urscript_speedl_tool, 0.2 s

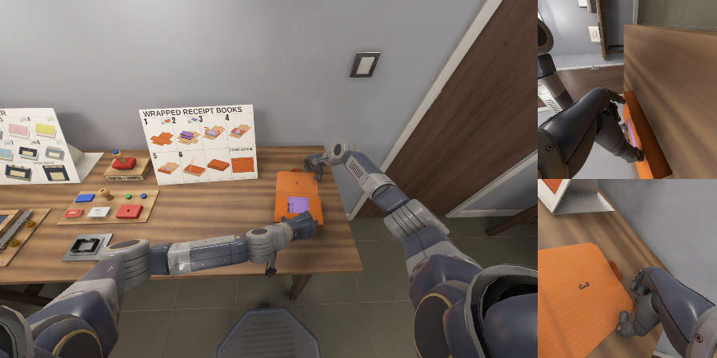R 187 653 572, -5 99 -9, -44 6 90, 28, tips 16 17 106, 16 76 108, 6 44 74, -10 40 66, -21 39 60. L 109 614 324, 9 63 77, -100 2 9, 68, tips 12 10 123, 15 -103 124, 6 -44 74, -10 -40 66, -21 -39 60. Base. Head -4 50. Camera 651, 0 77 64, 100 0 0

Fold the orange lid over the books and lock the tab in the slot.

speedl(in_tool([0.014, -0.023, 0.003, 0.00, 0.00, 0.00]), a=5) # right
rq_move(179) # right
set_thumb([0.000, 0.000, 0.000]) # right
set_index([0.000, 0.000, 0.000]) # right
set_middle([0.000, 0.000, 0.000]) # right
set_ring([0.000, 0.000, 0.000]) # right
set_little([0.000, 0.000, 0.000]) # right
speedl(in_tool([0.000, 0.000, 0.000, 0.00, 0.00, 0.00]), a=5) # left
rq_move(114) # left
set_thumb([0.000, 0.000, 0.000]) # left
set_index([0.000, 0.000, 0.000]) # left
set_middle([0.000, 0.000, 0.000]) # left
set_ring([0.000, 0.000, 0.000]) # left
set_little([0.000, 0.000, 0.000]) # left
set_base([0.000, 0.000, 0.00])
set_head([0.00, 0.00])
